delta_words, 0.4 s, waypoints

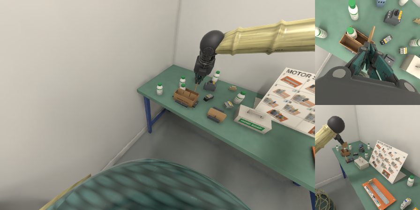R 241 344 531, 14 92 38, 93 0 -36, 2. Base. Camera 558, 0 73 68, 100 0 0

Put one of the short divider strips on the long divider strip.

R left 48 down 12 away 34 cw 16 close 2 B500500500
